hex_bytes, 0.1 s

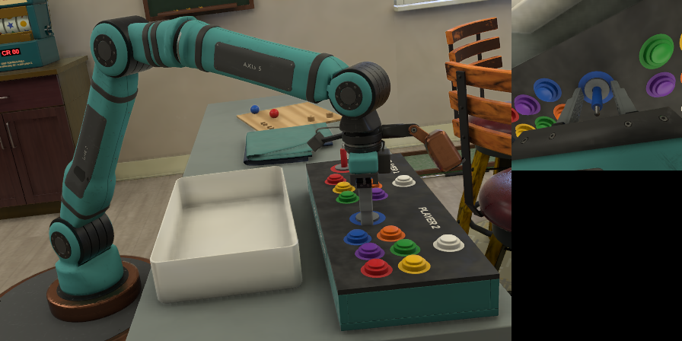R 152 413 922, 0 100 0, 19 0 98, 48. Base. Camera 1238, -4 32 95, 99 12 0

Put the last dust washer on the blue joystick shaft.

8048017CF800800800818800800800
